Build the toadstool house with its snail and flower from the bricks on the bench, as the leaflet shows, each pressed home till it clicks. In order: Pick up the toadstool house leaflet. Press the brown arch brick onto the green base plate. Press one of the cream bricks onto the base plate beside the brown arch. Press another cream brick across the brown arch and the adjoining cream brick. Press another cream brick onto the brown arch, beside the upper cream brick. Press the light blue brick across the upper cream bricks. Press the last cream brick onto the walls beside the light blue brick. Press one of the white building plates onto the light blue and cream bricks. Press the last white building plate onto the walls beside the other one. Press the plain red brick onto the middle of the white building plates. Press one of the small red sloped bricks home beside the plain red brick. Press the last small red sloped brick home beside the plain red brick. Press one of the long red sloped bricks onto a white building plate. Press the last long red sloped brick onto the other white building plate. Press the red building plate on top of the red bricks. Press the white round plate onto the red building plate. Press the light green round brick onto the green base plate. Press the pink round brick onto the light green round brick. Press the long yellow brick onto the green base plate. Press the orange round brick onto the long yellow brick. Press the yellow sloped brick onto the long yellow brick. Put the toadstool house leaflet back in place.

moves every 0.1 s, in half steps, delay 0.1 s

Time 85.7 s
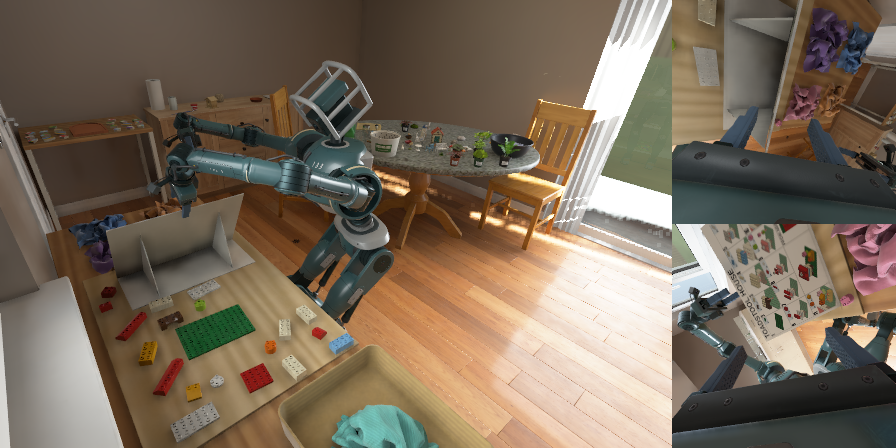C530 R369633585541549424491586551110e407630665 L382638506468587539445450567070e473596469

L496546504500500500490
L500542498e500510494
L500528498500500500474
L500516502
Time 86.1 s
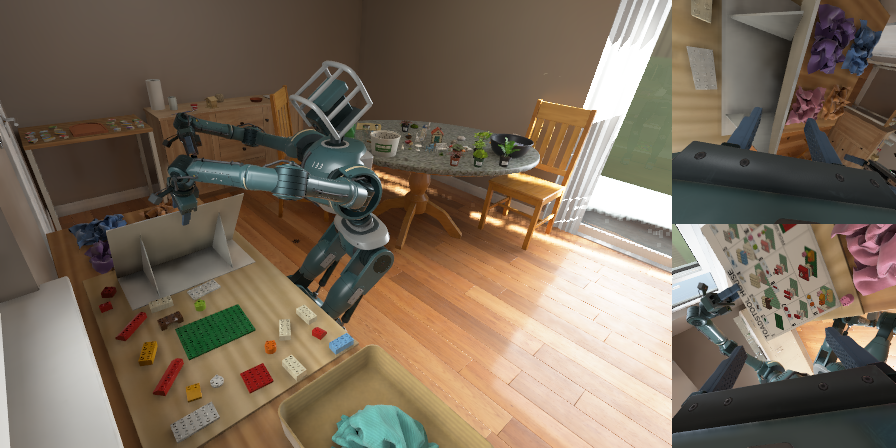C530 R369633585541549424491586551110e407630665 L381646506468587539445450567056e472598468

L502510500
hold
hold
L500500500500500500460
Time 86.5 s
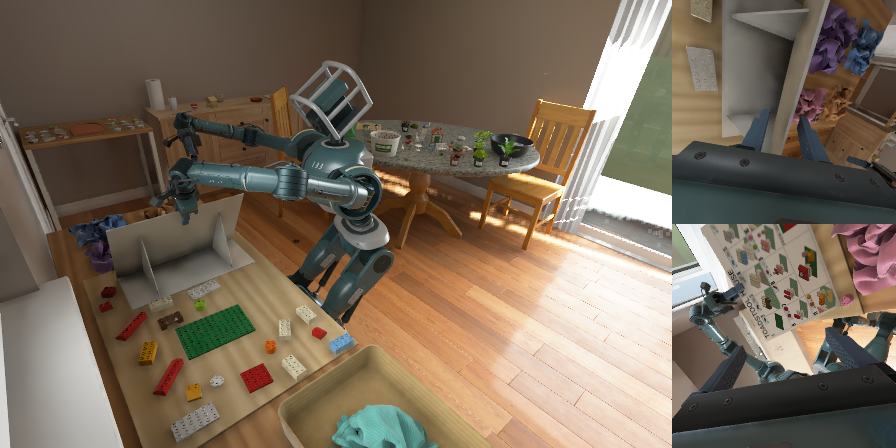C530 R369633585541549424491586551110e407630665 L381647506468587539445450567040e472599468

hold
hold
hold
hold
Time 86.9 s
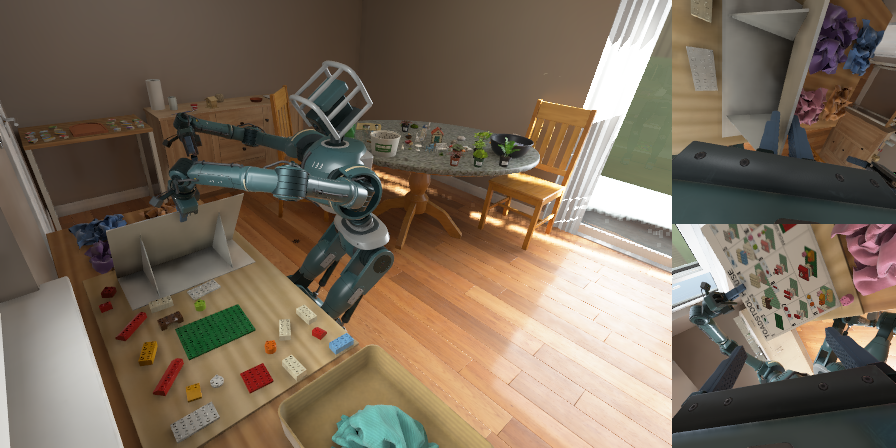C530 R369633585541549424491586551110e407630665 L381647506468587539445450567009e472599468

L500500500
hold
hold
L500482500
L500458498
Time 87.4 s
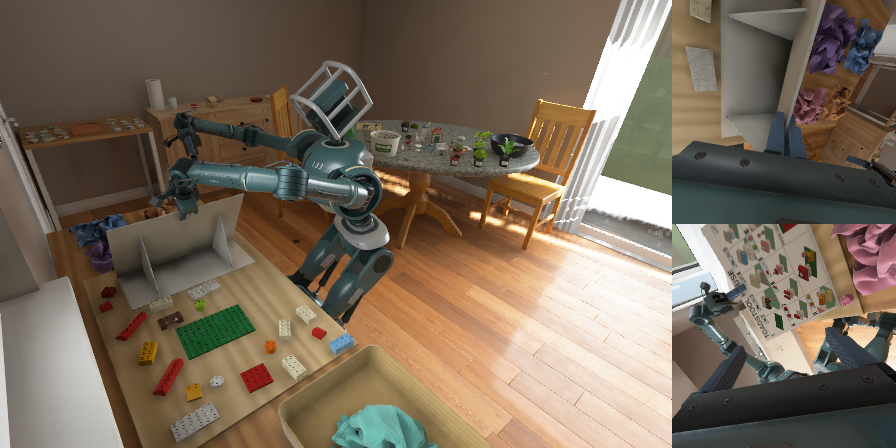C530 R369633585541549424491586551110e407630665 L381647507468587539445450567003e472599468

L502422496
L508398488e512464512
L525390461e528462501
L546396431e544468483
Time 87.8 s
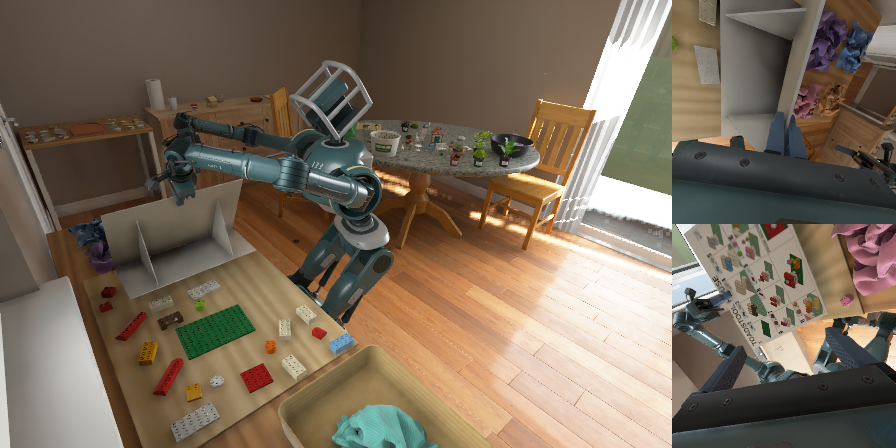C530 R369633585541549424491586551110e407630665 L383631505470587538445451567003e473594470

L562414405e559480467
L571428396e563488464
L573440390e559496465
L573446390e553498471
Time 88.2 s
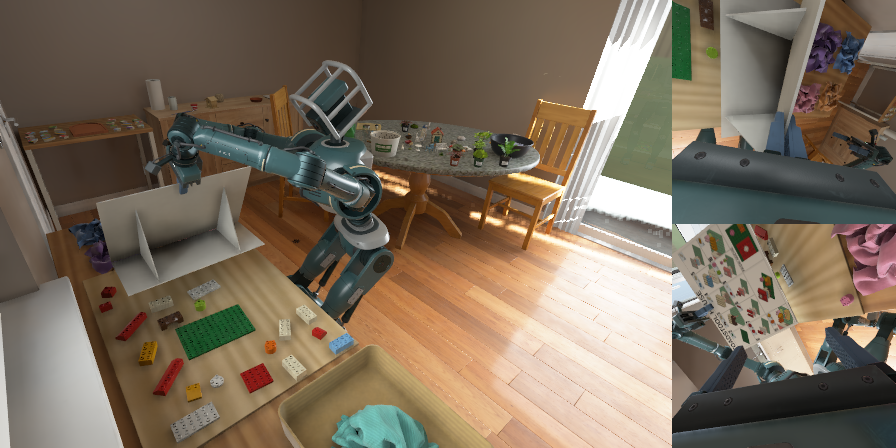C530 R369634585541549424491586551110e407630665 L396613485469587538445451567003e483589465

L568452400e543498477
L560458411e532498485
L542470437e518500492
L527482459e512500496
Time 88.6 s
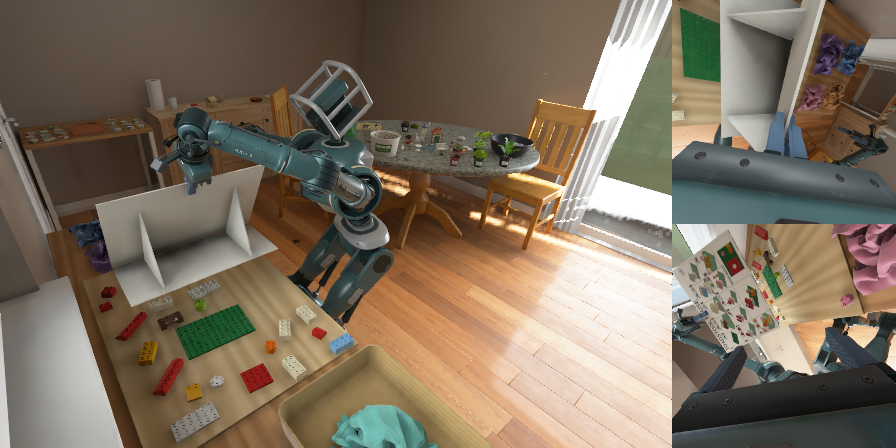C530 R369633585541549424491586551110e407630665 L410604464469587538445451567003e492589461

L512494482
L504498494
hold
hold
L500498502502500502500
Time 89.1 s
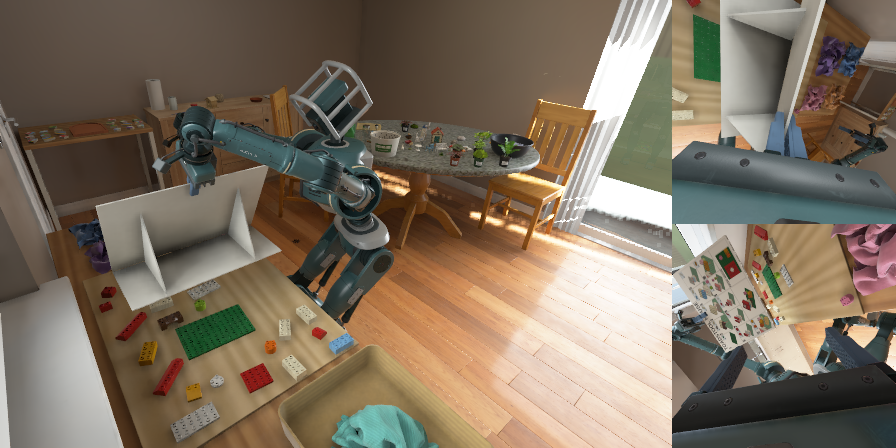C530 R369633585541549424491586551110e407630665 L412603460469587538445451567003e494589460

hold
L500498500 B499500502
B499501507
B499503515
